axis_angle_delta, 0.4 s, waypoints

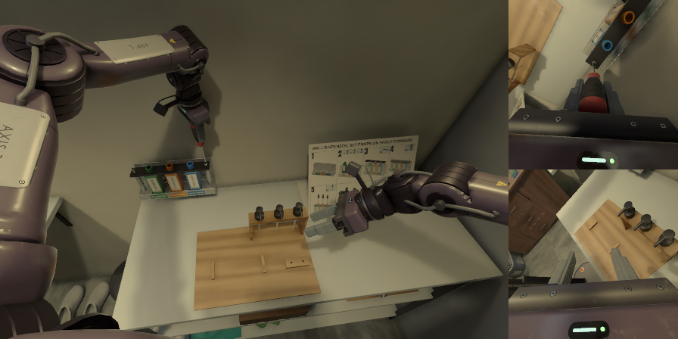R 448 -37 308, -16 73 -67, 91 -15 -38, 56. L 641 351 345, 7 3 -100, 58 81 7, 29. Base. Head 16 47. Camera 134 22 810, 65 19 -73, 28 -96 0

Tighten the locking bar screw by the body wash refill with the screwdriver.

right position: 0.0 0.1 0.0; rotation: 0.69 -0.49 0.53 0.1
left position: 0.0 0.1 0.2; rotation: 0.08 0.03 -1.00 28.1; gripper: 0.0
base: 0.0 0.0 0.0
